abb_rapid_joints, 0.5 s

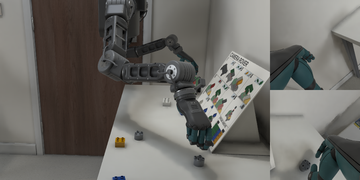R joints 3 44 35 71 20 -67 22, 404 -797 58, -1 1 -100, 51 -86 -1, 11, tips 18 29 106, 17 65 107, 6 44 74, -10 40 66. L joints -27 11 -4 139 1 -74 11, 360 232 41, 1 0 -100, -100 0 -1, 96, tips 15 12 123, 21 -106 124, 4 -106 125, -13 -107 122. Torso joints 304. Base. Camera 359 -1556 449, -17 94 -29, 98 18 1
T_ROB_R: MoveAbsJ [2.9,43.6,35.0,71.3,19.9,-66.7,21.9], vmax, fine, tool0;
T_ROB_R: g_MoveTo 10.8;
T_ROB_R: Set_thumb [17.7,28.7,106.0];
T_ROB_R: Set_index [17.4,65.5,107.4];
T_ROB_R: Set_middle [6.4,43.6,74.4];
T_ROB_R: Set_ring [-10.0,39.8,66.4];
T_ROB_L: MoveAbsJ [-27.3,10.9,-3.6,139.1,1.2,-74.0,11.1], vmax, fine, tool0;
T_ROB_L: g_MoveTo 96.0;
T_ROB_L: Set_thumb [15.0,12.0,123.1];
T_ROB_L: Set_index [21.1,-105.7,124.2];
T_ROB_L: Set_middle [4.0,-106.2,125.3];
T_ROB_L: Set_ring [-12.6,-106.9,121.5];
Set_torso [303.9];
Set_base [0.0,0.0,0.0];

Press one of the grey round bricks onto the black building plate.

T_ROB_R: MoveAbsJ [2.9,43.7,34.9,71.2,19.9,-66.7,21.7], vmax, fine, tool0;
T_ROB_R: g_MoveTo 39.6;
T_ROB_R: Set_thumb [17.7,6.6,122.9];
T_ROB_R: Set_index [18.3,89.8,124.8];
T_ROB_R: Set_middle [4.8,57.5,107.5];
T_ROB_R: Set_ring [-10.0,39.7,66.5];
Set_base [0.1,0.0,0.0];
